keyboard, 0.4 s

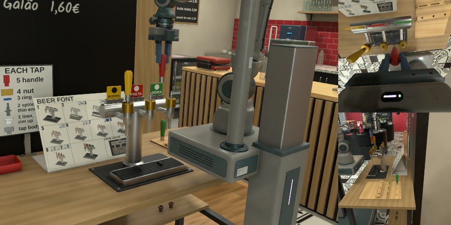R -17 132 1347, 0 100 0, 79 0 61, 27. Base. Camera 581, 1 24 97, 100 -6 0

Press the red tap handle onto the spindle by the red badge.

> a32 f23 s38 x27
